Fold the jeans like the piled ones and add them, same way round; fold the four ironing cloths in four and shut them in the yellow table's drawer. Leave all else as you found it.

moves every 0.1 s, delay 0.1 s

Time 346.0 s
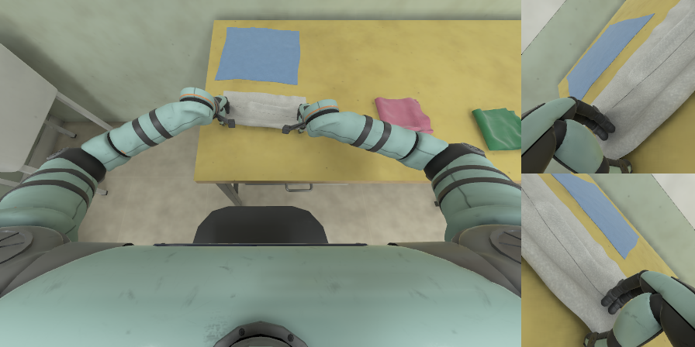C572 R532628337501600504505496600036t513515604i518564605m503563605e600585283 L467628344500600504486504401036t512485604i518436605m503437605e399588281 E500563

R500501501m500495500 Li500504500m500504500
R500501502t500505500i500496500m500495500 L500500502t500495500i500504500m500504500
R500501502t500505500i500496500m500495500 Li500504500m500504500
R501501502t500506500i500496500m500495500 L501501502t500496500i500504500m500504500
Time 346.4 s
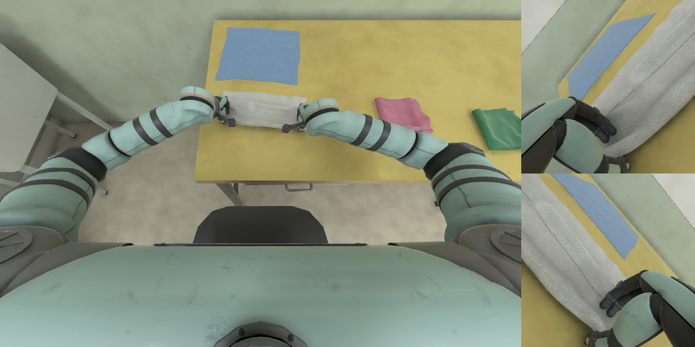C572 R532628338501600504505496600029t512517605i518558605m503557605e600585283 L467628345500600504486504401027t512482604i518441605m503442605e400588281 E500563

R501501502t500507500i500496500m500495500 L501501502t500495500i500504500m500504500
R500501502t500507499i500496500m500495500 L500500502i500504500m500504500
R500501502t500507499i500496500m500495500 L500500502t501494500i500504500m500504500
R500501502t500507499i500495500m500495500 L501500502t500494500i500504500m500504500
